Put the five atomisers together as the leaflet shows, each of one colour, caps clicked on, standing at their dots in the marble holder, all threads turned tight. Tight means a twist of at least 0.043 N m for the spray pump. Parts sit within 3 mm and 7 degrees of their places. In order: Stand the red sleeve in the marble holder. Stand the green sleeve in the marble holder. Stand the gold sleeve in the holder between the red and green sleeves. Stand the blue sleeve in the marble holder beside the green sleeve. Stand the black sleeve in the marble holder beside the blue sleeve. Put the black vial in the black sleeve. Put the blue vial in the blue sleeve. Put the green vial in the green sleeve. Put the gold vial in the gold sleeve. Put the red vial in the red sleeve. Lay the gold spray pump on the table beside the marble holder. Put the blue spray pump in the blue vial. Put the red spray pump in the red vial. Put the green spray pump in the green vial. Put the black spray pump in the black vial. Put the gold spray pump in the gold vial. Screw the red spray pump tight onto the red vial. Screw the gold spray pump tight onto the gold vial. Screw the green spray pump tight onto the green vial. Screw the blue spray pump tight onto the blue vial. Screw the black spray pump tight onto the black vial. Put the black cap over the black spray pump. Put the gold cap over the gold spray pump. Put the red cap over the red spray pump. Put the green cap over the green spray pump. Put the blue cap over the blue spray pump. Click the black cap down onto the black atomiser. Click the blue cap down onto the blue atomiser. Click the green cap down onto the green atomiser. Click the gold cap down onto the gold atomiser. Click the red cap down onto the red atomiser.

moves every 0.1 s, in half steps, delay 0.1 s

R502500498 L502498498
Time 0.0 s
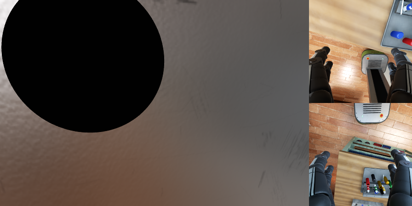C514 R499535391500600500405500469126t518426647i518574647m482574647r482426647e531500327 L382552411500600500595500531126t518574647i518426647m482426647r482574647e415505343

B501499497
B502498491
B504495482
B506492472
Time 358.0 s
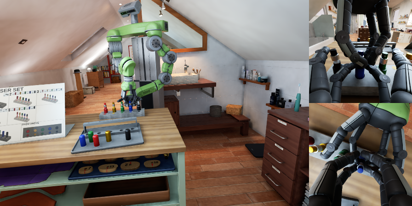C514 R453565534493597521595500531000t518492646i518508647m482514648r482486648e434508594 L454568533505500400400500495126t518576646i518426647m482487648r482511648e519540616

R510500504500592498500
R510500504500600498500e482524504
R510500502500602500500e482526510 Le498496500
R510498498500602500500
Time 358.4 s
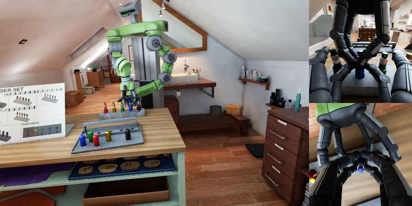C514 R455565534509598520592500460000t518492646i518508647m482514648r482487648e431514595 L454568533505500400400500495126t518576646i518426647m482487648r482511648e519539615

R510500496500598498500
R508500496500582498500
R504500498500562500500
R502500500500534500500
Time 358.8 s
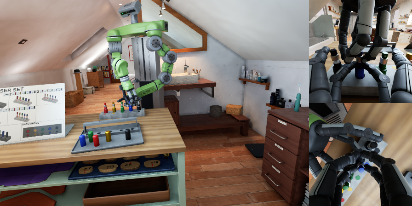C514 R457565532519597512556500417000t518492646i518508647m482514648r482487648e429521597 L454568533505500400400500495126t518576646i518426647m482486649r482509647e519539616

R500500500500512498500
hold
hold
Rm500504500r500495500
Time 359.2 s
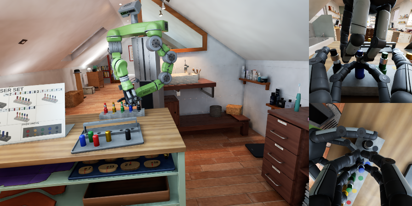C514 R458565532520597510547500412000t518492646i518508647m482514648r482487648e428523598 L454568533505500400400500495126t518576646i518426647m482486649r482509647e519539616

Rm500507500r500489500
Rm500510500r500487499
Rm500507500r500491500
Rm500501499r500499500
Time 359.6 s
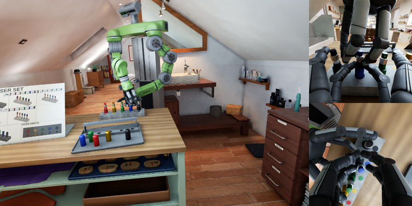C514 R458565532520597510547500412000t518492646i518508647m482521648r482477647e428523598 L454568533505500400400500495126t518576646i518426647m482486649r482510647e519539615

Rm500497499r500504500
Rm500497499
Rm500498499
hold
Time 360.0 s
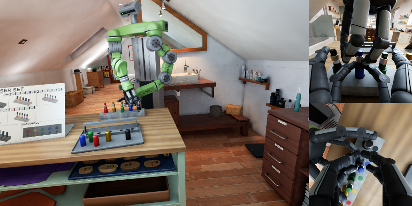C514 R458565532520597510547500412000t518492646i518508647m482519647r482480647e428523598 L454568533505500400400500495126t518576646i518426647m482486649r482510647e519539615

hold
Rm500485497r500516497
hold
Rm500487498
Rm500484496r500517495
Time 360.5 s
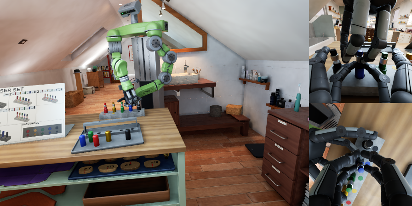C514 R458565532520597510547499412000t518492646i518508647m482514647r482486647e428523598 L454568533505500400400500495126t518576646i518426647m482486649r482510647e519539615

Rm500483495
hold
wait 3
R500500502500518502500
R502500500500536502500
